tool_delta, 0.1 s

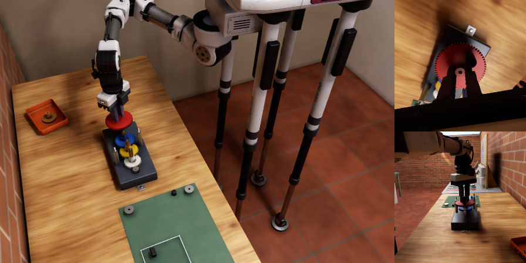R -262 868 892, -1 100 -1, 48 1 87, 17. Base. Camera 1850, 1 73 69, 100 -1 0

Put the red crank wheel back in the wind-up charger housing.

R499500503500500500483 B500500500
